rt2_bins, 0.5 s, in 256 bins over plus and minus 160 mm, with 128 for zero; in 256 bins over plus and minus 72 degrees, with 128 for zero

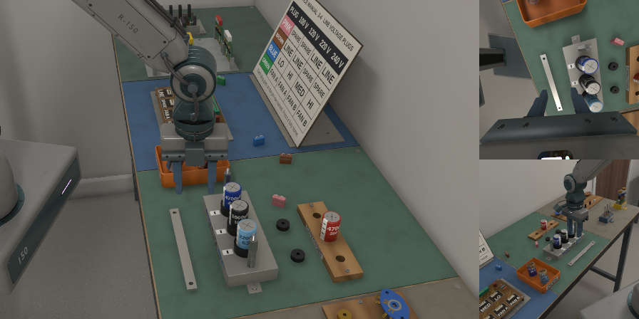R 465 43 979, 0 0 -100, 98 21 0, 46. Base. Camera 620 -697 1592, -8 80 -59, 99 14 4

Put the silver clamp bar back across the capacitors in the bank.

0 114 116 74 128 128 142 149 128 128 128
